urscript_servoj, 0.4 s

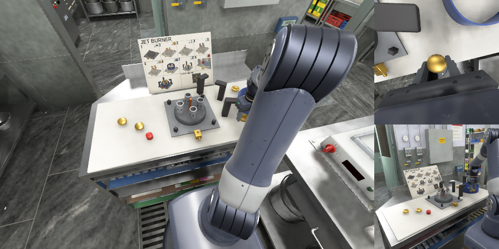R joints 34 29 93 0 59 -35, 408 -238 94, 0 0 -100, 0 -100 0, 45. Torso joints 479. Base. Head -14 52. Camera 13 134 648, 60 -15 -79, -24 -97 0
servoj([0.6010, 0.5009, 1.6145, 0.0027, 1.0227, -0.6053])
rq_move(151)
set_torso([0.479])
set_base([0.000, 0.000, 0.0000])
set_head([-0.2437, 0.9086])

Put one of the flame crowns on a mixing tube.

servoj([0.4039, 0.4193, 1.5835, 0.0039, 1.1374, -0.4086])
rq_move(174)
set_base([0.000, 0.000, -0.0001])
